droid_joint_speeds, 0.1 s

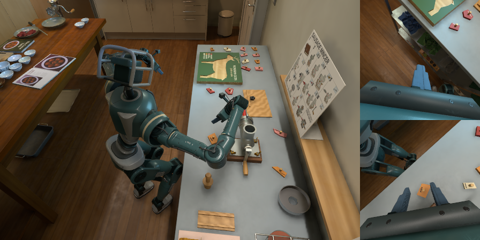R joints 113 75 -99 103 -48 94 -72, 375 -292 191, -16 53 -83, 96 27 -1, 51. L joints 91 82 -67 136 -95 85 47, 388 291 180, 49 -7 -87, -13 -99 0, 0. Torso joints 308. Base. Camera -280 -899 1118, 38 57 -73, 80 -60 -5

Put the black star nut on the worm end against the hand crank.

[0.01, 0.03, 0.01, 0.03, 0.00, 0.00, 0.01, 0.53, 0.01, 0.01, 0.01, 0.03, 0.01, 0.01, 0.01, 1.00, 0.000, 0.077, 0.056, 0.32]
